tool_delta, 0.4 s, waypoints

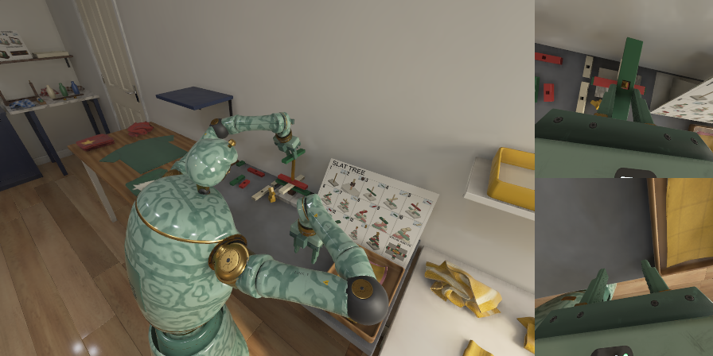R 124 687 564, 0 100 0, 75 0 -66, 59. L 108 533 1006, 30 89 34, 75 0 -66, 27. Base. Camera 789, -1 55 84, 100 1 0

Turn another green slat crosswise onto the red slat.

R500500500 L495501509500500500495
